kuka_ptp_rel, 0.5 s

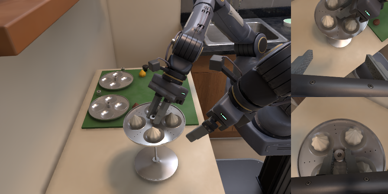R joints -37 58 28 67 -58 50 40, 507 266 215, 46 37 -81, 63 -78 0, 21. L joints 20 -8 -12 102 17 66 -82, 381 370 283, 44 -37 -82, -64 -77 0, 110. Torso joints 534. Base. Camera 496 783 659, 5 -81 -58, -100 -2 -6

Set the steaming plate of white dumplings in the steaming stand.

R: PTP_REL {A1 -0.07, A2 1.86, A3 -5.52, A4 8.16, A5 -7.82, A6 -11.11, A7 10.71}
R: GRIP(0.1)
L: PTP_REL {A1 -0.02, A2 -0.05, A3 0.05, A4 -0.04, A5 -0.05, A6 0.05, A7 0.11}
